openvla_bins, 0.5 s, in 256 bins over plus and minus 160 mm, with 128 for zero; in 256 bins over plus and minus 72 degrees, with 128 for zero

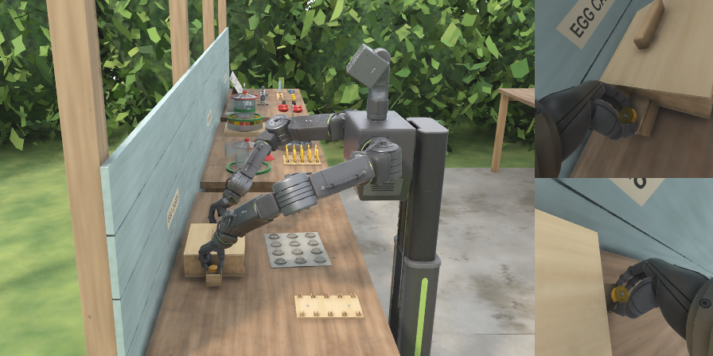R -179 172 2077, 0 95 32, -79 -20 58, 26, tips 12 19 104, 22 57 105, 4 58 105, -9 34 48, -18 34 43. L -168 280 1759, 0 95 32, 83 17 -52, 26, tips 12 -19 104, 21 -58 105, 4 -59 105, -8 -34 48, -19 -34 43. Base. Camera 882, 0 -95 -32

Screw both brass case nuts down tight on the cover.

128 128 128 128 128 128 99 128 127 128 126 130 128 129 130 128 128 127 132 128 127 131 128 128 128 128 128 128 99 129 130 129 127 127 128 129 127 128 128 129 132 129 129 130 128 128 128
